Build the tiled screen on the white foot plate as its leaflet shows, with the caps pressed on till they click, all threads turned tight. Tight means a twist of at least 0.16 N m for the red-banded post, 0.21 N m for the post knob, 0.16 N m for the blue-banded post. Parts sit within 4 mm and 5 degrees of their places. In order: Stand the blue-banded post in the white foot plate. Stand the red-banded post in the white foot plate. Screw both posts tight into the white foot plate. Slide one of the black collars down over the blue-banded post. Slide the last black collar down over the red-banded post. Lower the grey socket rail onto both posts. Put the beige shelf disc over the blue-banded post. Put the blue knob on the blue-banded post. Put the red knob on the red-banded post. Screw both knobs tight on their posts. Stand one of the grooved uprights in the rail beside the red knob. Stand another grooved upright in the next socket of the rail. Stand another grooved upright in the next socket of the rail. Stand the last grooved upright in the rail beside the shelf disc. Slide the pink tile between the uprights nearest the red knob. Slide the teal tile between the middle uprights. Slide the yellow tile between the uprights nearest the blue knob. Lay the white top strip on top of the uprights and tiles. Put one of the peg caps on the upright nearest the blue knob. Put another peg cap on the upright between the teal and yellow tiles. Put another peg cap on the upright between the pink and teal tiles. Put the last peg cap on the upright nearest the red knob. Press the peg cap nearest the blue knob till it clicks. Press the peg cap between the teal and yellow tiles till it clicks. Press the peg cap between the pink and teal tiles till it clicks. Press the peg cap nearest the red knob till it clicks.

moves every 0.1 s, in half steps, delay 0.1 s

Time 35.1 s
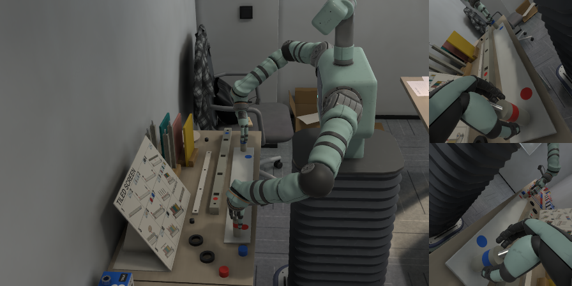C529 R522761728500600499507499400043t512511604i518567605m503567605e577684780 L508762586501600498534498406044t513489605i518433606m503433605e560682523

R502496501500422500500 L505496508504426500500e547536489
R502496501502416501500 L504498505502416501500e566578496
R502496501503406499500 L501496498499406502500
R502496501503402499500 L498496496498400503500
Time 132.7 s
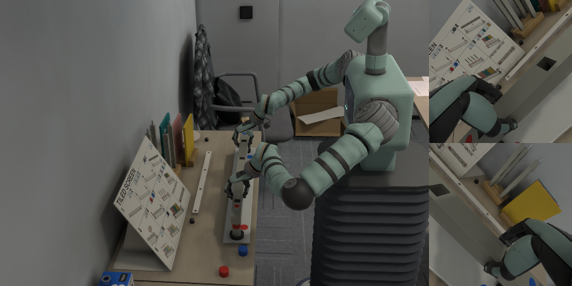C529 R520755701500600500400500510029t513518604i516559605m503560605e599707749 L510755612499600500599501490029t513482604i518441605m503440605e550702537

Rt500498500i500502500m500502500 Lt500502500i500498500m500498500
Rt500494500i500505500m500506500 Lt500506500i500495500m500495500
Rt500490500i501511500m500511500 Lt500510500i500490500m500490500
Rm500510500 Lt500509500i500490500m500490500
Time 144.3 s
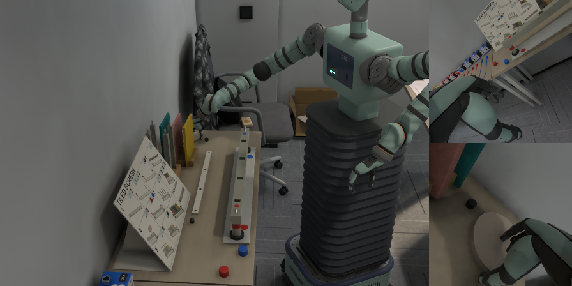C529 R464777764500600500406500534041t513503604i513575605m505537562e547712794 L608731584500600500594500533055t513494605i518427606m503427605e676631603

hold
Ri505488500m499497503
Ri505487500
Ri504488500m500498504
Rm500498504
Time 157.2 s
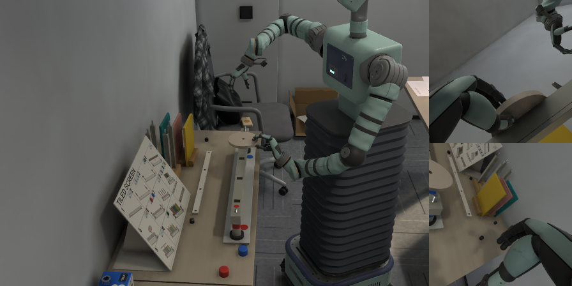C529 R518725774500600500409500458063t511490603i515568606m503563605e580673845 L532751699406500535500600500015t513475604i518447605m503447605e616735641

Lt500496500i500505500m500505500
Lt499496500i500505500m500501500
Lt500495499i500503499m500502499
Lt502483493i499510495m501506497
Lt503472486i499518491m501510495
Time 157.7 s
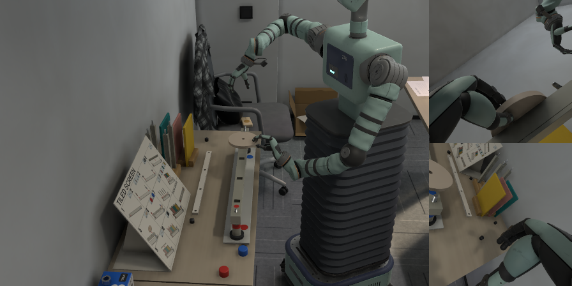C529 R518725774500600500409500458063t511490603i515568606m503563605e580673845 L532751699406500535500600500009t513472605i518451606m503450606e616735641

Lt504470484i499520490m501512494
L503492499
L504474498
L503452499
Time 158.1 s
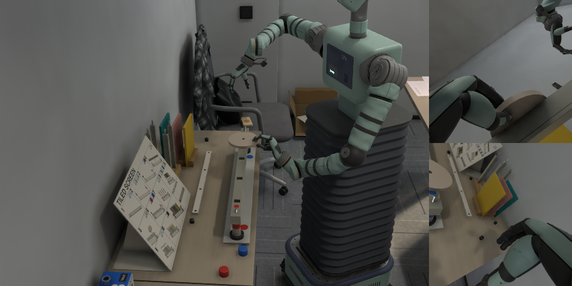C529 R518725774500600500409500458063t511490603i515568606m503563605e580673845 L532751699406500535500600500006t513470604i516451605m504451605e616735640

L504428509i500521490e500490469
L505418526501504503500
L510442560501508503500
L513472586501510503500
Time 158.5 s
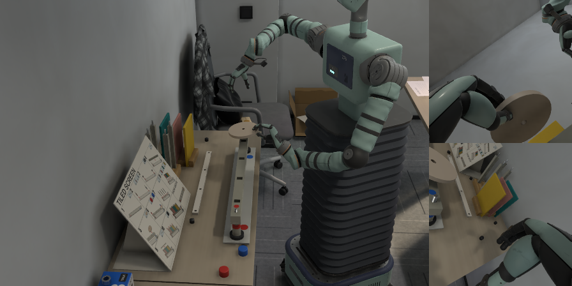C529 R518725774500600500409500458063t511490603i515568606m503563605e580673845 L532737702407500536500600500006t514469604i518451605m504451605e617733634

L513496586502510501500
L511514570500508500500
L507530537
L505536508500502500500
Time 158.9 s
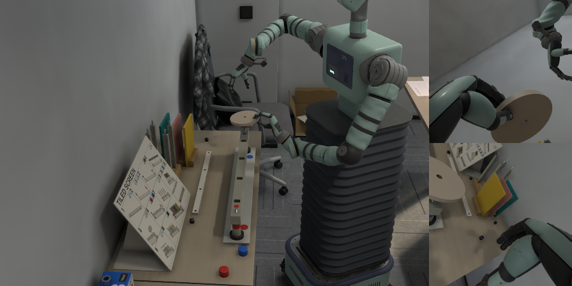C529 R518725774500600500409500458063t511490603i515568606m503563605e580673845 L534736721409500542500600500006t514469604i518451605m504451605e614735645

L504522498
L502506497
hold
hold
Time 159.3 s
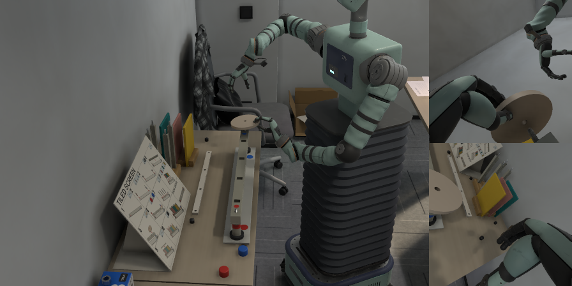C529 R518725774500600500409500458063t511490603i515568606m503563605e580672845 L534742722410500543500600500006t514469604i518451605m504451605e614736649

L500500500502500508500
L500504500505500515500
L499506502505500515500
L499504502503500514500
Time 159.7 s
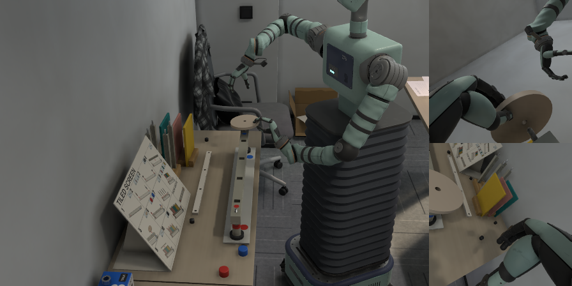C529 R518725774500600500409500458063t511490603i515568606m503563605e580672845 L534742722410494543494600502006t514469604i518451605m504451605e612736651

L500500500502500508500
L503498499
hold
hold
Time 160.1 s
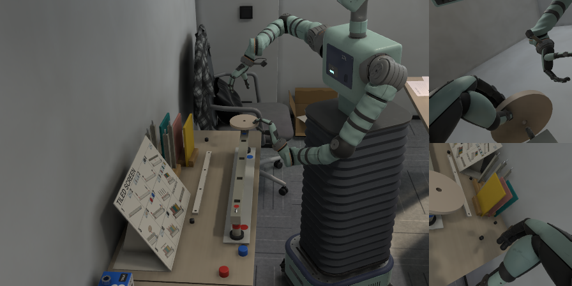C529 R518725774500600500409500458063t511490603i515568606m503563605e580672845 L534743722410488543488599503006t514469604i518451605m504451605e610735655

L502502497
L500508496
L501510498
L503512499
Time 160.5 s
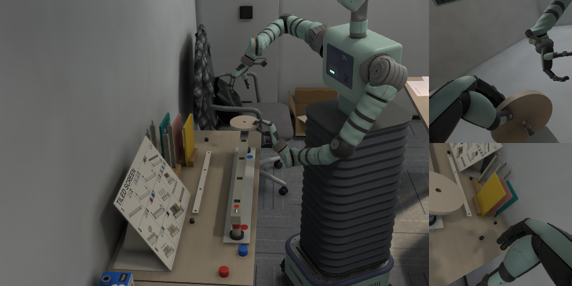C529 R518725774500600500409500458063t511490603i515568606m503563605e580672845 L534745722410488543488599503006t514469604i518451605m504451605e610735656

L503516499
L501518498
L500520500e488494523
L500520500e486492522
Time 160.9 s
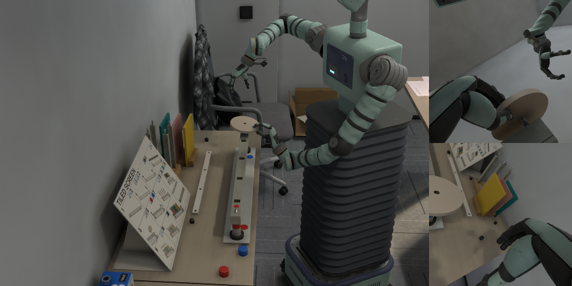C529 R518725774500600500409500458063t511490603i515568606m503563605e580672845 L534748722410488543488599503006t514469604i518451605m504451605e610735660

hold
L501500498t503473486m500513493
L501498498
hold
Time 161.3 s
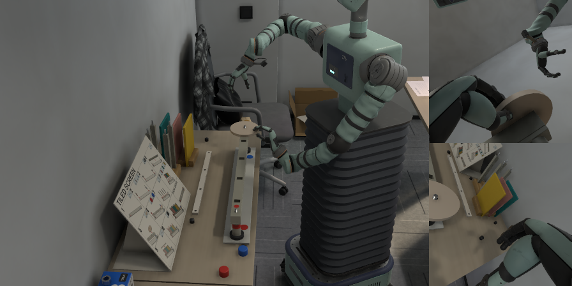C529 R518725774500600500409500458063t511490603i515568606m503563605e580672845 L534752722410488543488599503006t514469604i518451605m504451605e608734662

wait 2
Ri500503500m500501500
Ri501510501m500508501
Rt501500500i502517500m500517501
Ri502516498m500522500
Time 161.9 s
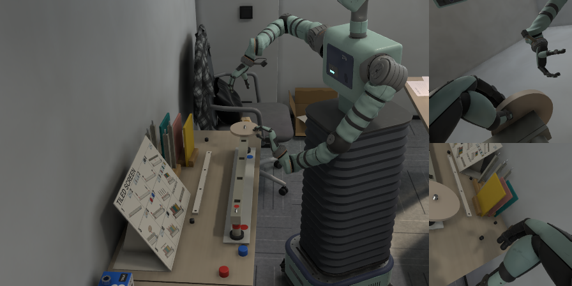C529 R518725774500600500409500458066t511490603i516572606m503565606e580673845 L534752722410488543488599503006t514469604i518451605m505451605e608734662

Ri502511498m500518499
Rt501499500m500511499
hold
hold
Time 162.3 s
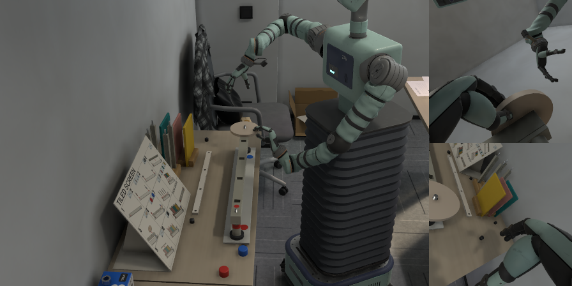C529 R518725774500600500409500458081t512490603i518588605m503588606e580673845 L534752722410488543488599503006t514469604i518451605m505451605e608734662

hold
Lt502479491i498516493m499510495
Lt500493498i499506498m500504499
Lt500501500i501500500m501500500
Lt501501500i502499500m501499500
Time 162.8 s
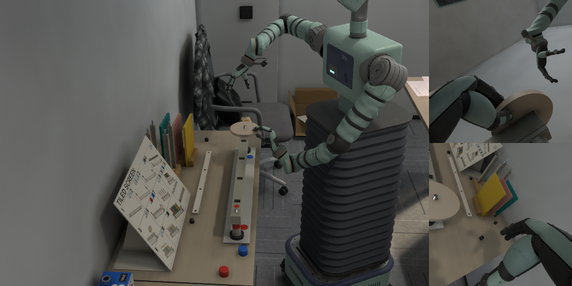C529 R518725774500600500409500458081t513489603i518589604m503590606e580673845 L534752722410488543488599503007t513470604i516451605m504450605e608734662

Lt501501500i501498500m500498500
Lt500502500i500498500m500498500
Lt500506500i500495500m500494500
Lt499513500i500489500m500489499
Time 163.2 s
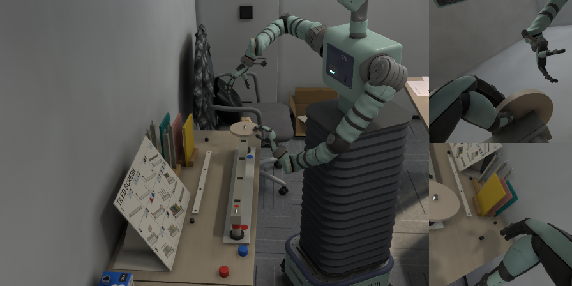C529 R518725774500600500409500458081t513489603i518589604m503590606e580673845 L533752722410488543488599503011t514472604i518448605m505448606e608734663

Lm499490499
Lt499507500
hold
hold
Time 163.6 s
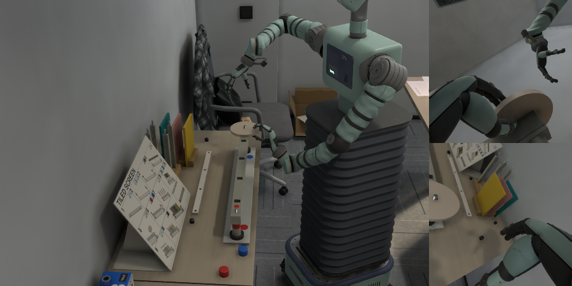C529 R518725774500600500409500458081t513489603i518589604m503590606e580672845 L533752722410488543488599503033t513483604i518438605m504438605e608734663

L507498497
L525500490
L544502478
L550502465501500498500
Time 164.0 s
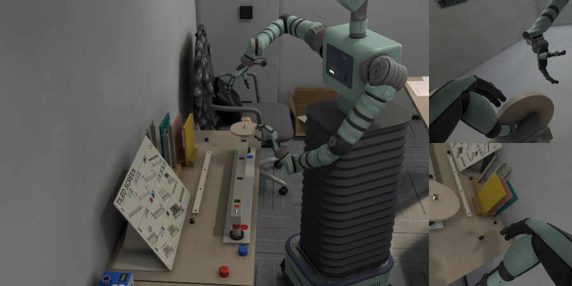C529 R518725774500600500409500458081t513489603i518589604m503590606e580672845 L537752720410488543488599503035t513484604i518437605m504437605e610735660

L542502451501498494500
L517498431502494485500
L490492409506490475500e525490414
L480490399506488471500e521480412
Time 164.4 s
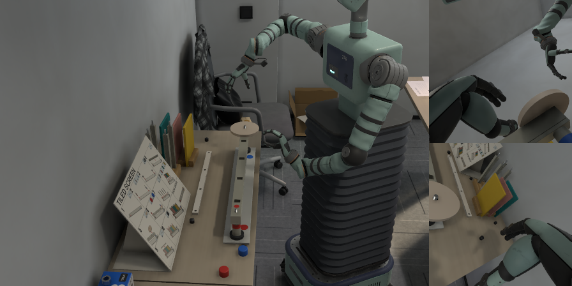C529 R518725774500600500409500458081t513489603i518589604m503590606e580673845 L543753707408496539498600504035t513484604i518437605m504437605e619737646

L480492396506488471500e525476417
L483492393506488471500e527474422
L488494394508488472500e526470427
L497496395509488475500e529468433
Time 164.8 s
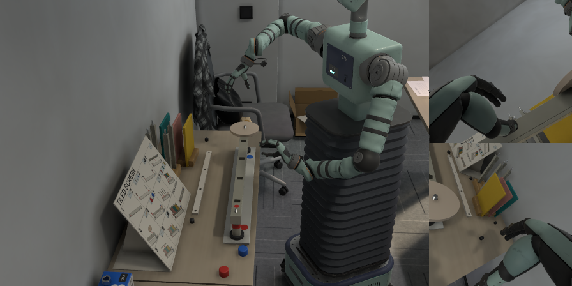C529 R518725774500600500409500458081t513489603i518589604m503590606e580673845 L538752683407517531521597510035t513484604i518437605m504437605e624732626

L505498393510488476500e533464436
L510502393512488477500e532460440
L510502393511488479500e530458443
L511500394511488479500e529452445
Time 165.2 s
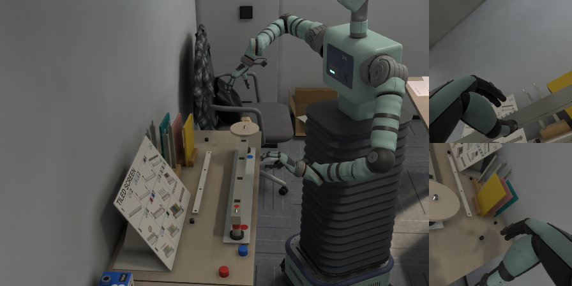C529 R518725774500600500409500458081t513489603i518589604m503590606e580673845 L539753659409533525538590520035t513484604i518437605m504437605e631723611

L514498393511488479500
L518492394511488479500
L525486398513488480500
L530480398513488482500
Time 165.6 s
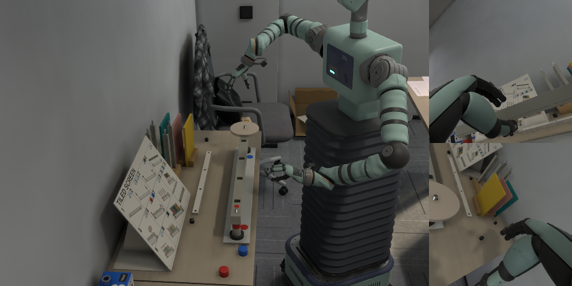C529 R518725774500600500409500458081t513489603i518589604m503590606e580673845 L542753635414546521551580532035t513484604i518437605m504437605e638712599

L532476398513488482500
L533476401513488482500e529422464
L535474402513488482500
L536468403513488482500
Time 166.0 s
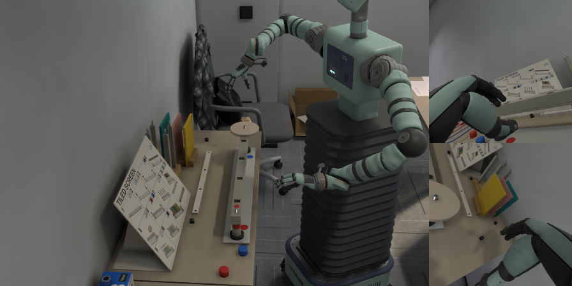C529 R518725773500600500409500458081t513489603i518589604m503590606e580673845 L550749613419556519558568544035t513484604i518437605m504437605e646695590

L538460408513488482500
L540450412515488483500
L541442417515490483500
L542438420514490485500
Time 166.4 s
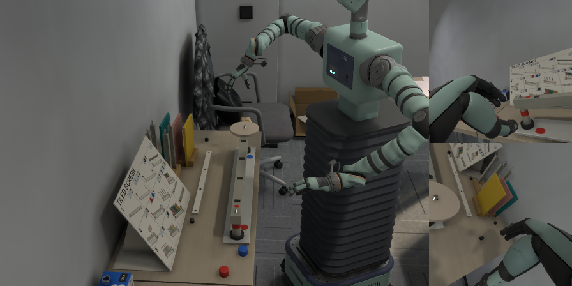C529 R518725773500600500409500458081t513489603i518589604m503590606e580673845 L558740592426564519562554557035t513484604i518437605m504437605e654676586

L542436420512488484500
L540428428513488482500
L538418441514490481500
L538410450514490478500
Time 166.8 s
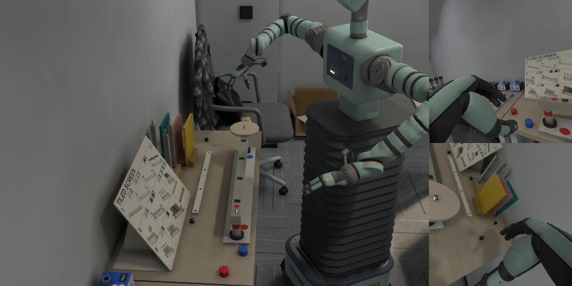C529 R518725773500600500409500458081t513489603i518589604m503590606e580673845 L567725575433572521563539567035t513484604i518437605m504437605e662656588

L534402460514490478500
L532398475512488477500
L529394492510488473500
L521394515508492468500
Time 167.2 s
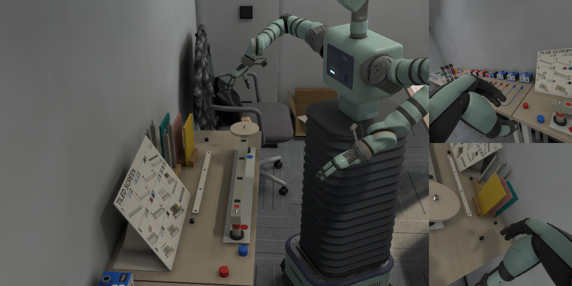C529 R518725773500600500409500458081t513489603i518589604m503590606e580673845 L575704567445580523562521576035t513484604i518437605m504437605e670638596

L509400539505494465500
L500416561500494465500e463398583
L499436577494494464500e471422578
L502460584490496463500e494458552
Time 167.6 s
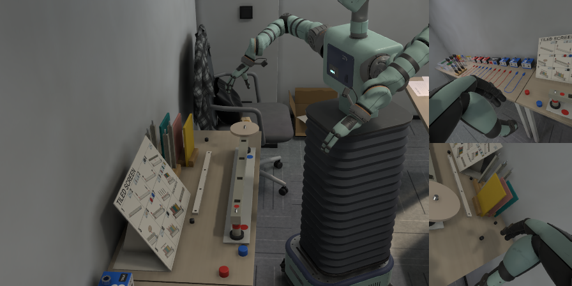C529 R518725773500600500409500458081t513489603i518589604m503590606e580672845 L578685578467592522560502580035t513484604i518437605m504437605e665613613

L504480585485498467500e507486523
L505502580480498471500e500496504
L505520576478500475500e483498497
L503522563481500481500e475498494
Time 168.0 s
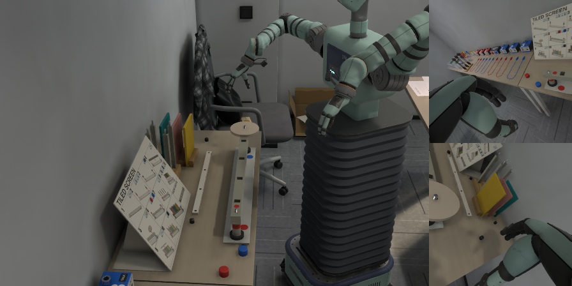C529 R518725774500600500409500458081t513489603i518589604m503590606e580672845 L579684596491599508558499581035t513484604i518437605m504437605e663607621

L502516546488500488500e477498495
L501508524494500494500e489500495
L503500507
hold
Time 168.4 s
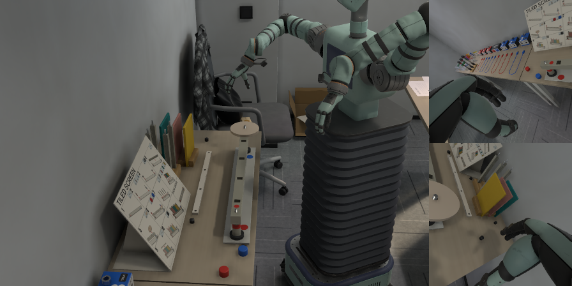C529 R518725774500600500409500458081t513489603i518589604m503590606e580672845 L579687604499600499558501581035t513484604i518437605m504437605e658606621

hold
L503498499
B502504500
B505512500
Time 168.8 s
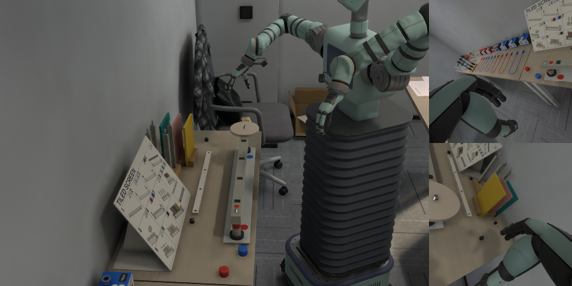C529 R518725774500600500409500458081t513489603i518589604m503590606e580672845 L580687604499600500558501581035t513484604i518437605m504437605e659606621

B509520499
B513527499
B517535500
B520542500
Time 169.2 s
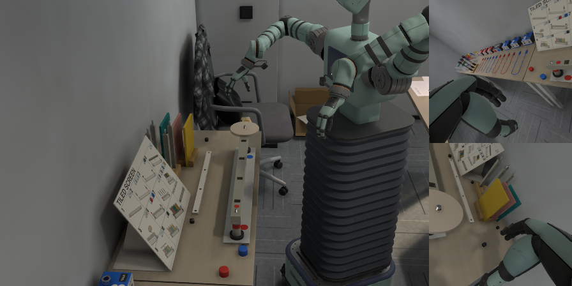C529 R518725763500600500409500459081t513489603i518589604m503590606e579672836 L579687594499600499558501581035t513484604i518437605m504437605e658606611

B522547499
B524551498
B526556498
B527559499
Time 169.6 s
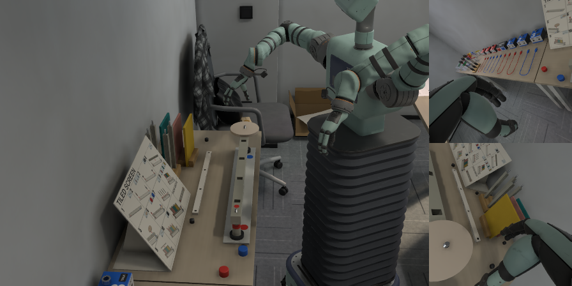C529 R515725743500600500409500459081t513489603i518589604m503590606e578672813 L576687573499600500559501581035t513484604i518437605m504437605e655606589

B528561499
B529561499
B529561499
B528559499
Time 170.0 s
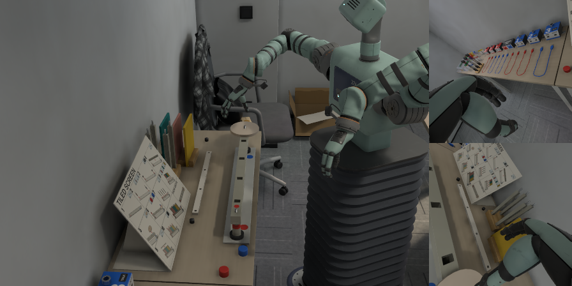C529 R513725713500600500409500459081t513489603i518589604m503590606e575672784 L573687543499600500559501581035t513484604i518437605m504437605e652606559

B526556499
B524552499
B522548499
B520543499
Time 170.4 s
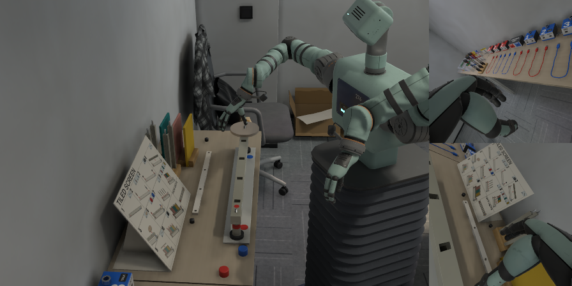C529 R510725685500600500409500459081t513489603i518589604m503590606e573672756 L570687515499600500559500581035t513484604i518437605m504437605e649606531

B517536499
B514529499
B510522499
B506514500
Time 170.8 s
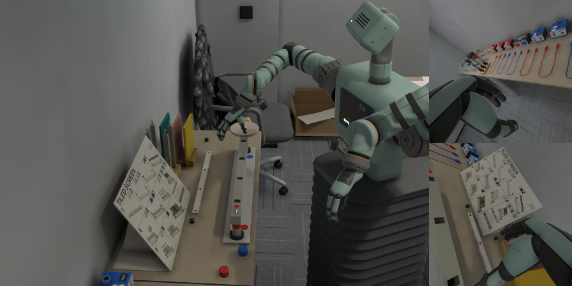C529 R509724667500600501408500460081t513489603i518589604m503590606e572672738 L568688496499600500559500580035t513484604i518437605m504437605e647606513

hold
hold
hold
hold
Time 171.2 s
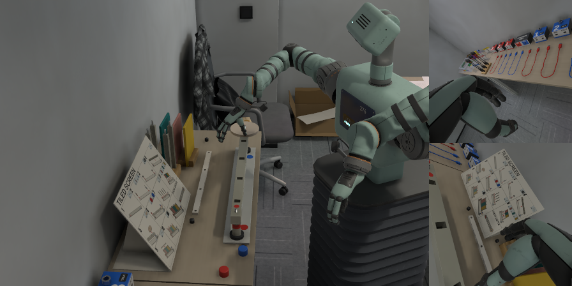C529 R508725664500600500408500460081t513489603i518589604m503590606e572672735 L568687494499600500559501580035t513484604i518437605m504437605e647606509

hold
hold
hold
hold
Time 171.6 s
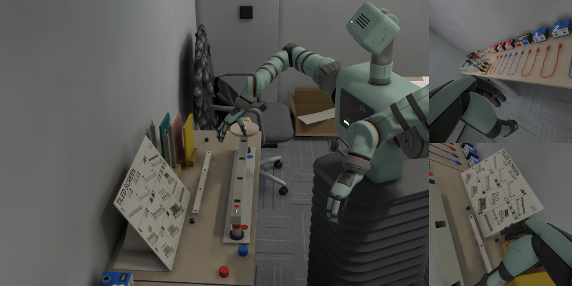C529 R508725664500600500408500460081t513489603i518589604m503590606e571672735 L567687494499600500559501580035t513484604i518437605m504437605e647606509

hold
hold
R488480488500502500500t500502501i500495501m500498500
R473460472500504500500t500508501i500489501m500492499
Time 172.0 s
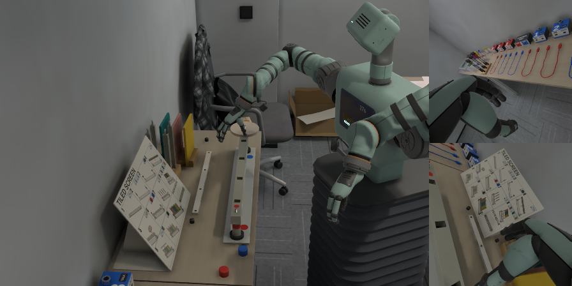C529 R508724664500600500408500460081t513489603i518589604m503590606e571672735 L567687494499600500559501580035t513484604i518437605m504437605e647606509

R460444459500506500500t500512502i500485501m500488500
R448432451500508500500t500512501i500488500m500488500
R445428445500510500500t500509500i500490500m500488500
R449428438499510502500t500506499i500495500m500493500
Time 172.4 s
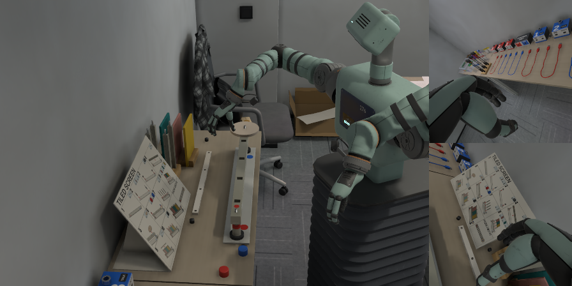C529 R498712655501600500406501465061t513502606i518573605m503577605e559671729 L567687494499600500559501580035t513484604i518437605m504437605e647606509

R455432428499510502500t500504498i500497500m500495500
R462440420499512502500t500499500i500497500m500498500
R470450411499514502500t500510500i499491499m500494499
R480462403501514503500t500504500i499500500m500498500e425502404
